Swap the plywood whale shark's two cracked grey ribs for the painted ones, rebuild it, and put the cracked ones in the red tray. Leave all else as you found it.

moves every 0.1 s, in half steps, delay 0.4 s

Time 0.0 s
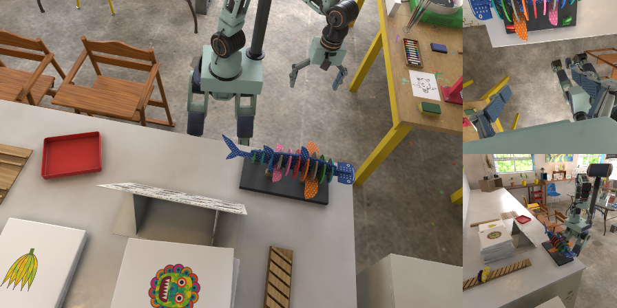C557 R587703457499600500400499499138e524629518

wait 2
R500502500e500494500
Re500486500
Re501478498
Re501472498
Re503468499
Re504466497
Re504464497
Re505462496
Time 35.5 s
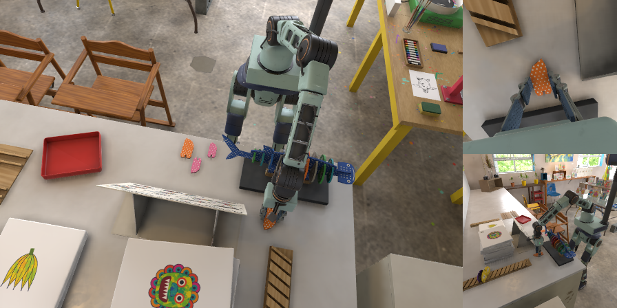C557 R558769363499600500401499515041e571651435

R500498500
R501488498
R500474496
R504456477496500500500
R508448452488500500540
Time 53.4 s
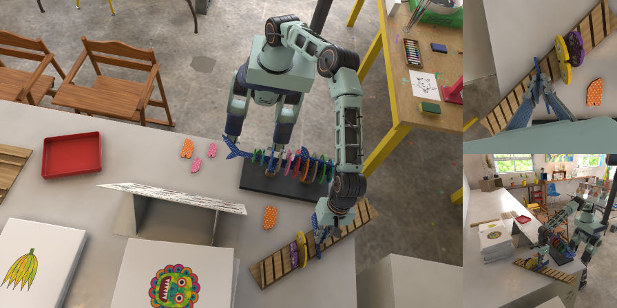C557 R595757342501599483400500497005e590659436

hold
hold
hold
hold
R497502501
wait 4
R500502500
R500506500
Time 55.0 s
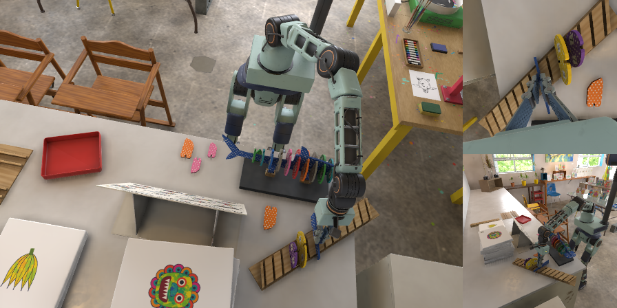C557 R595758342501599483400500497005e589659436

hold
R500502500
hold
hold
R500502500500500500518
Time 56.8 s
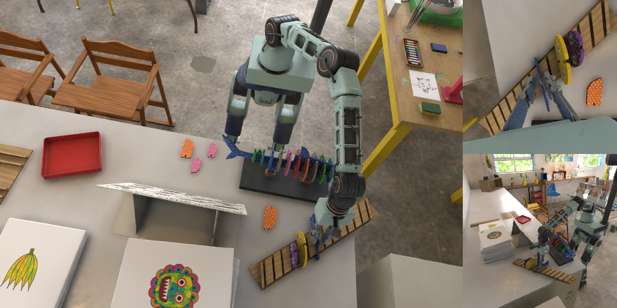C557 R595756342501599483400500497024e589658436

R485466565498558504500
R485470565499560502500
R485466565501560503500
R485462565500560504500e535476549
R486462563500558504500e534480546
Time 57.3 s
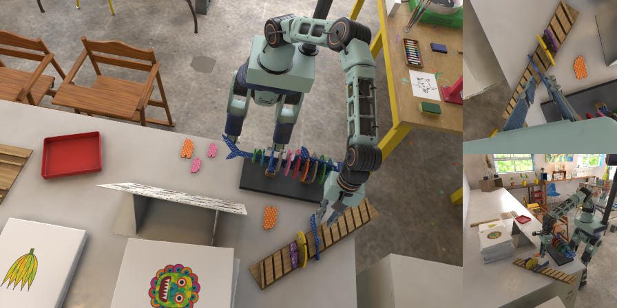C557 R593735351493598482405499531024e595642448

R486460563501560503500
R485460560499560502500
R487462561498558504500
R488460564500558504500
R485460565501560503500
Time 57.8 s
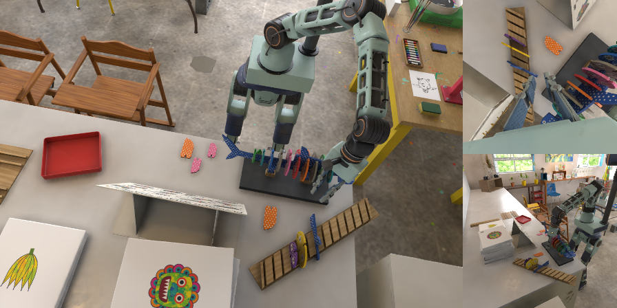C557 R589725369482598487437498577024e603632462

R484460566501558503500
R484458571501548503500
R485460569501536503500
R488470551501520503500e499482538
R493484528
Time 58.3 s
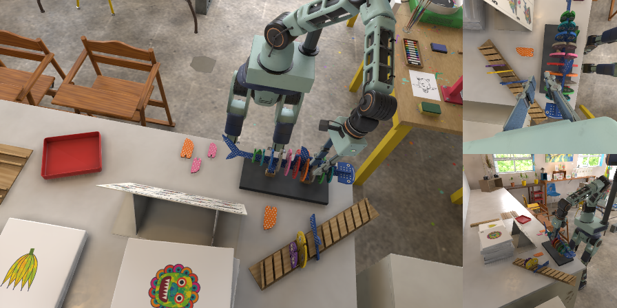C557 R585714387476597497488500599024e607626473

R499494511
R498498504
hold
hold
R498516499503502499500
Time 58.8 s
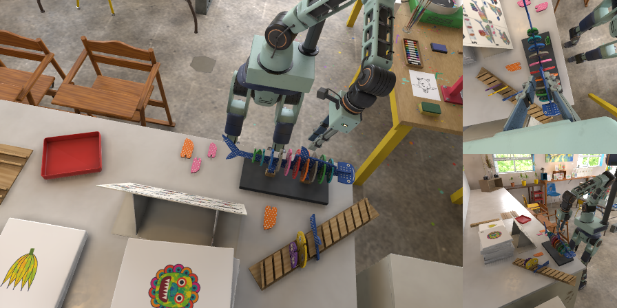C557 R582706402474597503516501599024e607620485

R498536499
R498556499
R499566502
R500554500
R500538500
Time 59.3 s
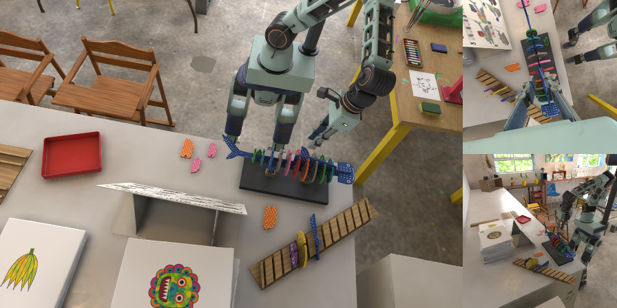C557 R582706402474597505516499599024e607620484

R500520500
R500508500
hold
hold
R500500500500500500476
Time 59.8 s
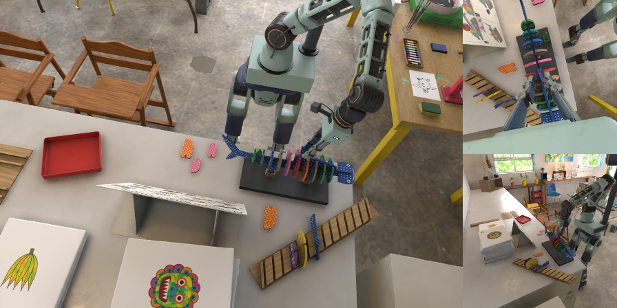C557 R581721402474596506517499599024e610624480

R500500500
hold
hold
hold
hold
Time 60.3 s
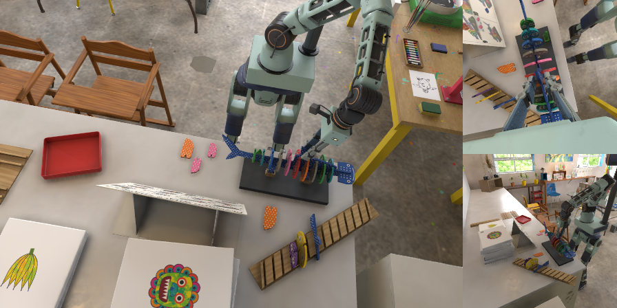C557 R581722402474597505516499599022e610624480

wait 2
R500484500
R500468500
R500452500
R501438498
R506430489500496500500
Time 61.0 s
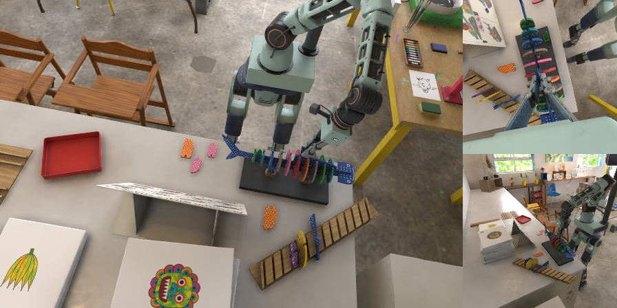C557 R581722402474597505516499599005e610624480

R513428477502490501500
R523444454502476501500
R532468433500464500500
R537498425500454500500
R539518425500446500500e510526462
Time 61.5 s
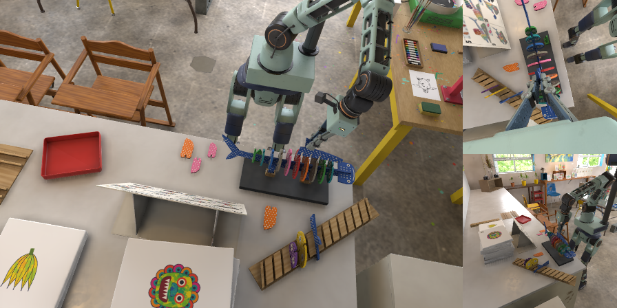C557 R582708401475597505515499599005e607620483

R536532431498444499500e508524468
R536538431496442498500
R535542432496440498500
R534546434498440499500
R533548436498442499500
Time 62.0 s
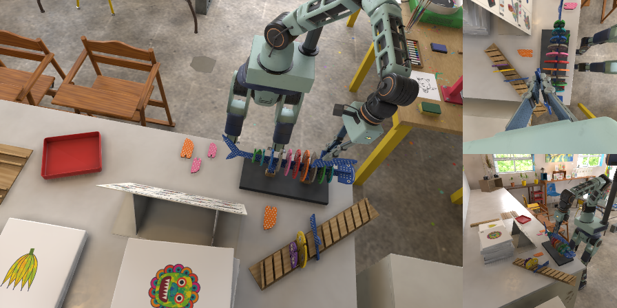C557 R590701384474596497480498598005e607625474

R533550436498442499500
R532548438499442497500
R534550439499442497500
R530556441496444498500
R527562446496444498500
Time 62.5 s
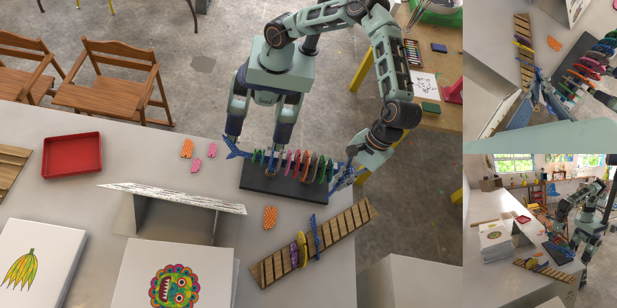C557 R599713366480597484431498572005e606632463

R523576458498444499500
R516588468498448499500
R511590481498462499500
R505580491499478497500
R501560498e504522489
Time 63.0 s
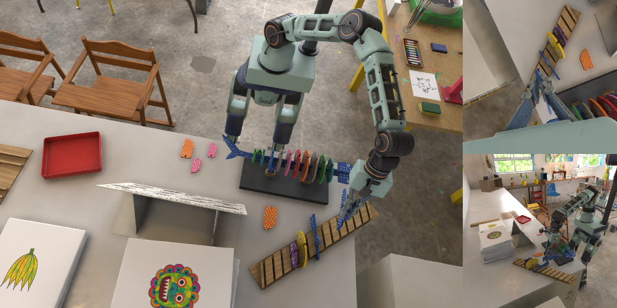C557 R607727350492597476404499527005e601641451

R500536500498498499500
R502516501
hold
hold
hold
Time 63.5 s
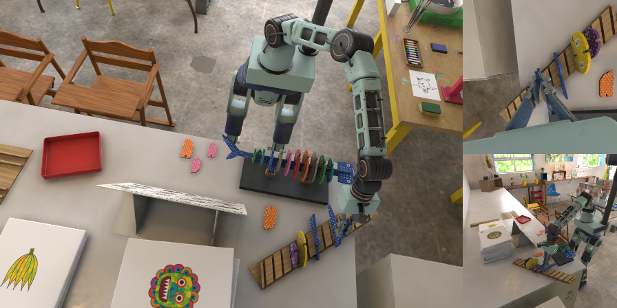C557 R610748344501597475400500497005e598650444

hold
R500502500502498501500
R500504500
R501508498
R501510498
R500512500
R500500500
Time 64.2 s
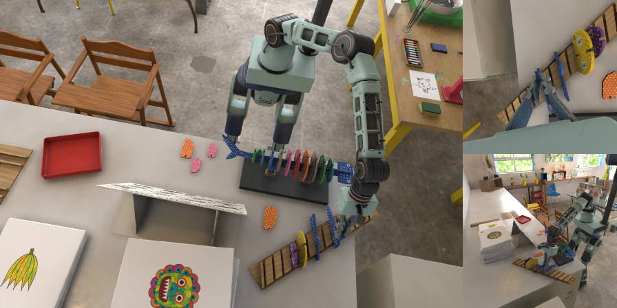C557 R610751345500597474400499497005e599651443

hold
hold
hold
hold
hold
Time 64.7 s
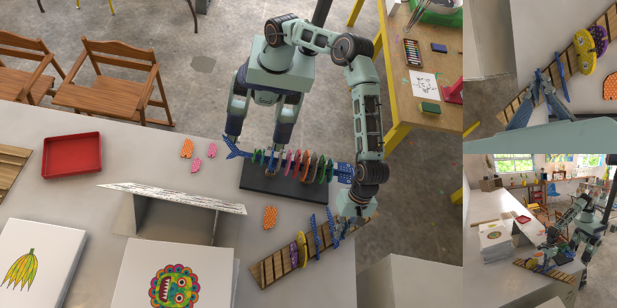C557 R610752344500597475400499496005e599652443

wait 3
R500502500
hold
R502502501
hold
hold
R500502500
R500504500
R500506500
R500506500
R500506500
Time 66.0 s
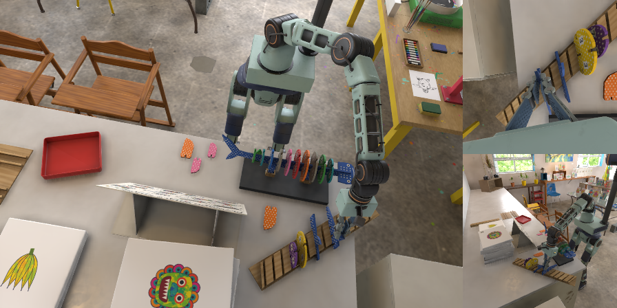C557 R610752344500597475400499496005e599652443

R500508500
R501508498
hold
hold
R500502500498500499518
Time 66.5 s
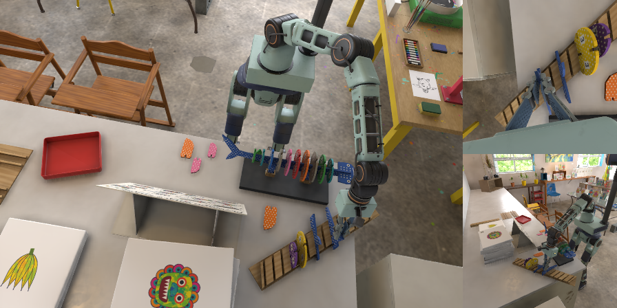C557 R610754345500597475400499496005e599653443

hold
hold
R500500500
hold
R500492500
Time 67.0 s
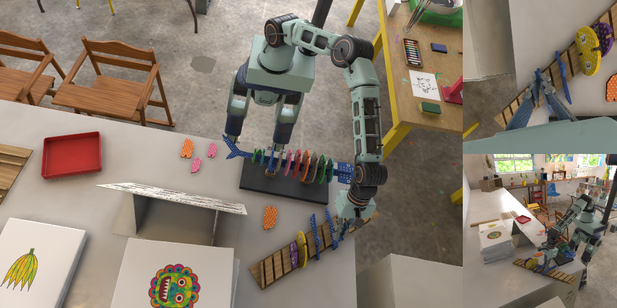C557 R610755344500597474400499496005e599653442

R500478500
R500460500
R500442500502500501491
R499426506
R496416516503502499500
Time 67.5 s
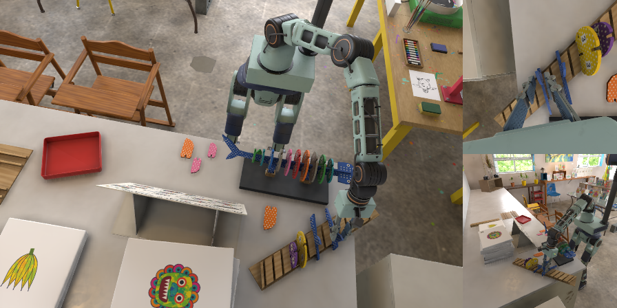C557 R610755344501597474400500496024e599653443

R487422536505504498500
R478438556510508499500
R469454577513510501500
R460468592516510500500
R455478598518512501500
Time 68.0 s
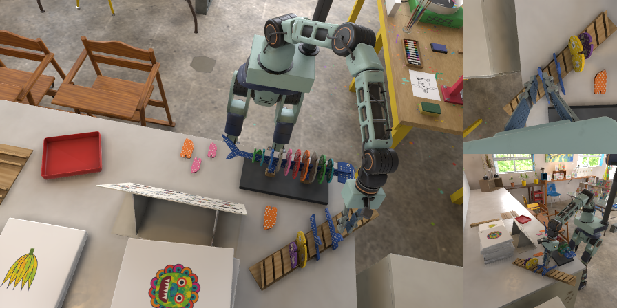C557 R610737346500597475400500497015e598645447

R451484601518512501500e485448551
R457486602518512501500e485454551
R463486605518512501500e480456553
R470486600516510500500e480460553
R480486585512506500500
